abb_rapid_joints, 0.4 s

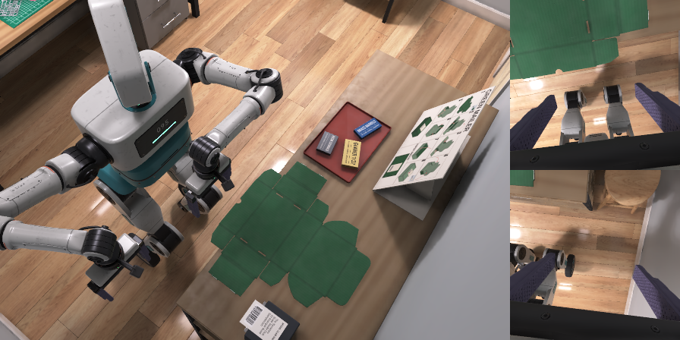R joints -6 118 21 115 -59 90 -148, 348 -370 171, 0 0 -100, 0 -100 0, 128. L joints 110 5 -83 90 -70 98 -92, 370 -47 172, 0 0 -100, 0 -100 0, 128. Torso joints 297. Base. Camera 795 -418 1348, -28 39 -88, 79 62 2
T_ROB_R: MoveAbsJ [-6.0,117.5,21.2,115.0,-59.3,90.3,-148.3], vmax, fine, tool0;
T_ROB_R: g_MoveTo 128.0;
T_ROB_L: MoveAbsJ [110.2,4.9,-83.0,90.1,-69.5,98.2,-91.9], vmax, fine, tool0;
T_ROB_L: g_MoveTo 128.0;
Set_torso [296.7];
Set_base [0.0,0.0,0.0];

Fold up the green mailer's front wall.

T_ROB_R: MoveAbsJ [-5.9,117.4,21.1,115.0,-59.4,90.4,-148.3], vmax, fine, tool0;
T_ROB_R: g_MoveTo 88.0;
T_ROB_L: MoveAbsJ [107.3,7.4,-85.0,83.1,-64.4,99.0,-78.7], vmax, fine, tool0;
T_ROB_L: g_MoveTo 88.0;
Set_base [0.1,0.0,0.0];
